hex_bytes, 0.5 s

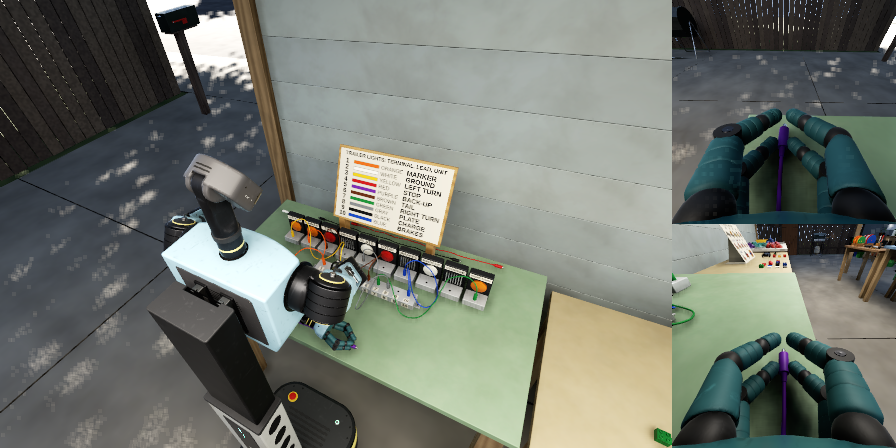R -49 1115 643, 83 31 -47, -49 0 -87, 4, tips 19 -10 131, 19 10 131, -19 12 132, -19 -12 132. L -610 1115 967, -83 31 46, 48 0 88, 3, tips 19 10 131, 19 -10 131, -19 -14 133, -19 11 132. Base. Camera 1154, -6 66 75, 100 9 0

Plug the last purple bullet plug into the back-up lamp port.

7F8808809800800800F768008008008008008008007F27F380081B7F0800800800800800800F8880080080080080080080082D7E98008007F3800800800
